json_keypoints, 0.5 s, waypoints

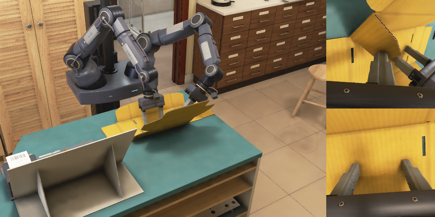R 531 -2 897, 26 -1 -96, -3 -100 0, 69. L 569 131 941, 0 -71 -71, 0 -71 71, 0. Base. Camera 1795 -643 1884, -74 40 -54, 47 88 2
{"right": {"points": [500.0, -1.4, 1012.6, 532.6, 42.4, 896.8, 530.3, -46.8, 896.8]}, "left": {"points": [568.8, 215.5, 1025.7, 569.4, 123.8, 947.7, 569.3, 137.9, 933.6]}, "base": [0.0, 0.0, 0.000]}

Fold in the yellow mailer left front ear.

{"right": {"points": [500.0, -1.9, 1004.3, 532.4, 41.5, 888.2, 530.1, -48.0, 888.6]}, "left": {"points": [503.5, 311.0, 1022.4, 504.0, 219.0, 944.7, 503.9, 233.4, 930.4]}, "base": [0.0, 0.1, 0.000]}
